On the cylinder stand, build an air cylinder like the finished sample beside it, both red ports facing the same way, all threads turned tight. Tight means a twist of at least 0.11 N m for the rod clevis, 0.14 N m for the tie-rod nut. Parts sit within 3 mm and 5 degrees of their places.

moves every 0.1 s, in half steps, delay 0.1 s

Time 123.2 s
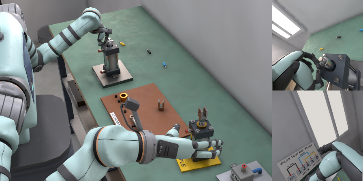C538 R524641397556539574581496441081t513490603i518589604m503590605e424652340 L452722624500600500482500402001t510471590i520452592m506463560e386707569

Lt496502500i504498500
Lt496503500
Lt500503500i501496500
Lt505503500i496496500
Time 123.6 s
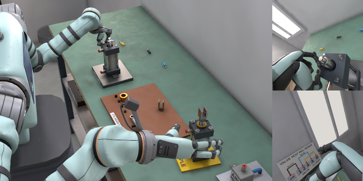C538 R524641397556539574581496441081t513490603i518589604m503590605e424652340 L451722624500600500482500402003t506473590i524451592m506463560e386707569

Lt509503500i492496500
Lt509502500i491497500
Lt506500499i494501499
Lt503496498i499506498
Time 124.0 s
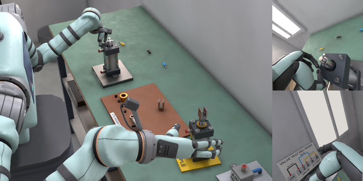C538 R524641397556539574581496441081t513490603i518589604m503590605e424652340 L451722624500600500482500402009t515476590i516447592m506463560e386707569

Lt501492497i501510497
Lt499491498i502510497
Lt498493498
Lt498492498
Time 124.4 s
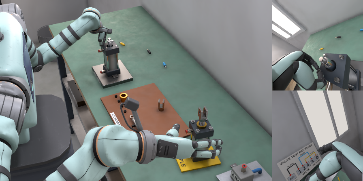C538 R524641397556539574581496441081t513490603i518589604m503590605e424652340 L451722624500600500482500402004t516473590i516450592m506463560e386707569

Lt497492497i501509496
Li502509496
Lt497491497
hold
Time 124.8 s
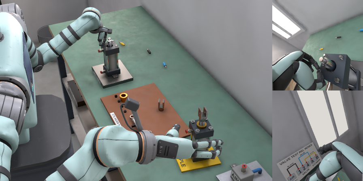C538 R524641397556539574581496441081t513490603i518589604m503590605e424652340 L451722624500600500482500402004t514473591i516450592m506463560e386707569

Li501509496
Lt500491497i500509496
Lt497499500i502502500
Lt497501500i502499500
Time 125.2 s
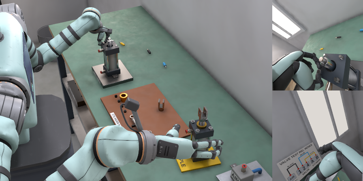C538 R524641397556539574581496441081t513490603i518589604m503590605e424652340 L451722624500600500482500402001t510471590i522453592m506463560e386707569

Lt496503500i503496500
Lt498503500i502496500
Lt503503500i498495500
Lt508503500i493496500
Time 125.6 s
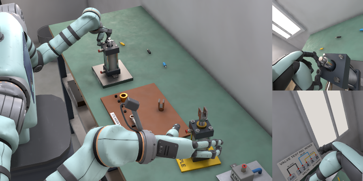C538 R524641397556539574581496441081t513490603i518589604m503590605e424652340 L451723624500600500482500402004t506473590i524450592m506463560e386707569

Lt510503500i491497500
Lt507501500i493500500
Lt504497499i497504499
Lt501493498i500509498
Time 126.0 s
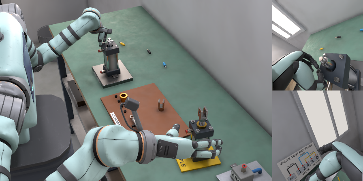C538 R524641397556539574581496441081t513490603i518589604m503590605e424652340 L451722624500600500482500402009t516476590i516447592m506463560e386707569

Lt500490497i501511497
Lt498493498
Li502508496
Lt498492497
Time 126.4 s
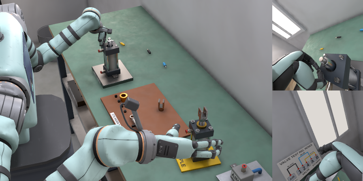C538 R524641397556539574581496441081t513490603i518589604m503590605e424652340 L451722624500600500482500402004t516473590i515451593m506463560e386707569

Lt497492496i502509495
Li502509495
Lt497491496
Li502510495
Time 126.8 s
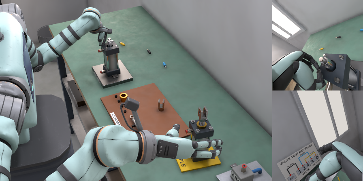C538 R524641397556539574581496441081t513490603i518589604m503590605e424652340 L451722624500600500482500402004t514473591i516451593m506463560e386707569

Lt499490497
Lt500490497i500509496
Lt497500500i502500500
Lt496503500i503498500
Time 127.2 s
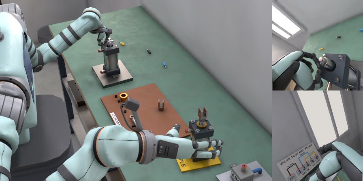C538 R524641397556539574581496441081t513490603i518589604m503590605e424652340 L451722624500600500482500402000t509471590i522453592m506463560e386707569

Li503497500
Lt500504500i500496500
Lt506503500i495495500
Lt510503500i491496500
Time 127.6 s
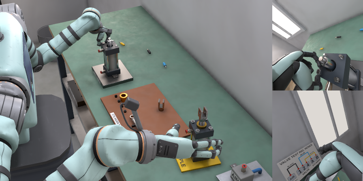C538 R524641397556539574581496441081t513490603i518589604m503590605e424652340 L451723624500600500482500402005t506474590i524450592m506463560e386707569

Lt509502500
Lt506499499i496502499
Lt502494499i499507498
Lt500491498i501511497
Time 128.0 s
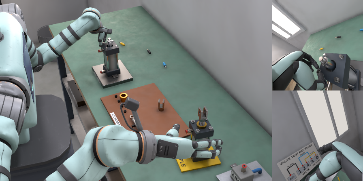C538 R524641397556539574581496441081t513490603i518589604m503590605e424652340 L451722624500600500482500402008t517476590i515448592m506463560e386707569

Lt498492498i501510497
hold
Lt498492497i502509496
hold
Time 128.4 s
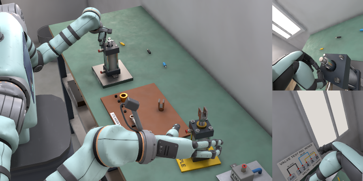C538 R524641397556539574581496441081t513490603i518589604m503590605e424652340 L451722624500600500482500402004t516473591i515451593m506463560e386707569

Lt497492496i503509495
Lt497491496
Lt497491496
Lt498490497i500509496
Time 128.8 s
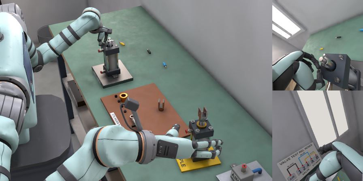C538 R524641397556539574581496441081t513490603i518589604m503590605e424652340 L451722624500600500482500402003t513473591i519451593m506463560e386707569

hold
Lt497499500i502502500
Lt497502500i503499500
Lt497503500i504497500
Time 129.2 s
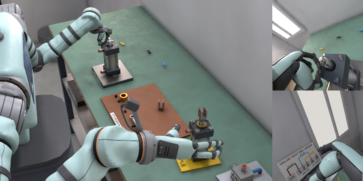C538 R524641397556539574581496441081t513490603i518589604m503590605e424652340 L452722624500600500482500402000t508471590i522453592m506463560e386707569

Lt499503500i502496500
Lt504503500i497495500
Lt508503500i492496500
Lt510503500i491497500
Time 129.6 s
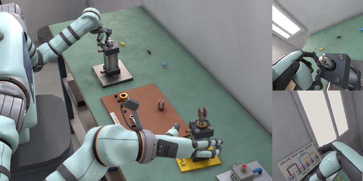C538 R524641397556539574581496441081t513490603i518589604m503590605e424652340 L451723624500600500482500402006t509474590i522448592m506463560e386707569

Lt507501499i494501499
Lt503497499i498505499
Lt501492498i501510497
Lt500490498i502510497
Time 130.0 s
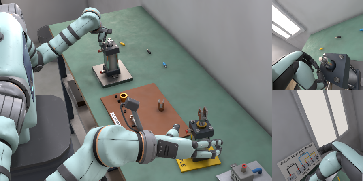C538 R524641397556539574581496441081t513490603i518589604m503590605e424652340 L451722624500600500482500402006t517474590i515449592m506463560e386707569

Lt498493498
Li501508496
Lt497492497
Li501509496
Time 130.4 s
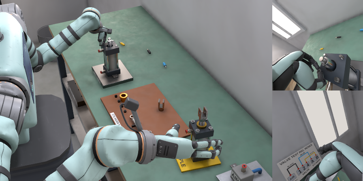C538 R524641397556539574581496441081t513490603i518589604m503590605e424652340 L451722624500600500482500402004t516473590i516450593m506463560e386707569

Lt497492497i502509496
Lt497491496i503510495
hold
Lt499490496
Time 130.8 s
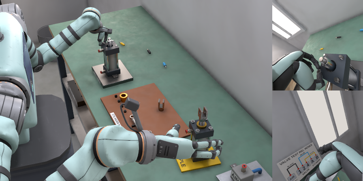C538 R524641397556539574581496441081t513490603i518589604m503590605e424652340 L451722624500600500482500402003t512472591i519451593m506463560e386707569

Lt500491497
Lt501495498i499505497
Lt498500500i501500499
Lt496503500i503497500
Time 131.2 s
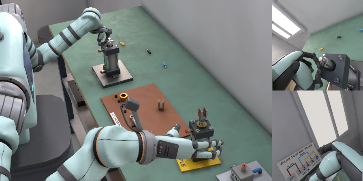C538 R524641397556539574581496441081t513490603i518589604m503590605e424652340 L451722624500600500482500402000t509471590i522453592m506463560e386707569

Lt497504500i502496500
Lt501504500i499495500
Lt506503500i495496500
Lt508502500i493497500
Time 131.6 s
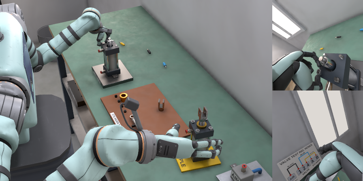C538 R524641397556539574581496441081t513490603i518589604m503590605e424652340 L451723624500600500482500402006t507474590i523449592m506463560e386707569

Lt499500500i501500500
Lt500501500i499499500m500500501
Lt502501501i496498500m500501503
hold
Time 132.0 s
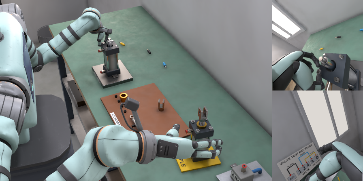C538 R524641397556539574581496441081t513490603i518589604m503590605e424652340 L451722624500600500482500402008t510475590i520447592m506463560e386707569

hold
L499500502
hold
L498500499
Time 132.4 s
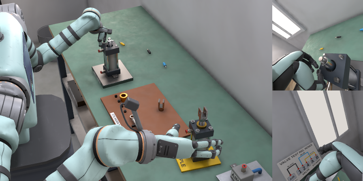C538 R524641397556539574581496441081t513490603i518589604m503590605e424652340 L451723624500600500482500402009t514476591i515445592m506464563e386707569

hold
hold
Lt501497500i500503500
Lt500495500i500505500
Li500506500
